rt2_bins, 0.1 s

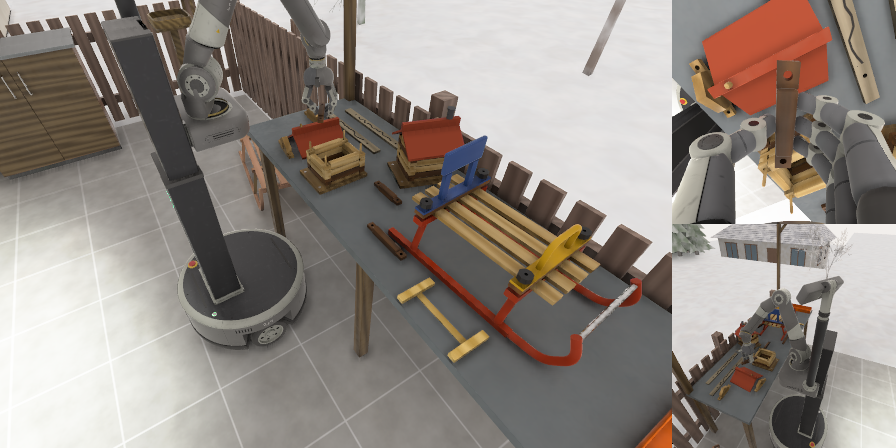R 487 9 188, 2 -1 -100, 83 -56 2, 17, tips 0 -20 174, 30 21 178, 0 21 177, -30 21 177. Base. Camera -172 -1186 867, 37 62 -69, 85 -53 -2

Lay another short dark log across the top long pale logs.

0 131 111 130 129 128 142 251 128 128 128 128 128 128 128 128 128 128 128 128 128 128 128
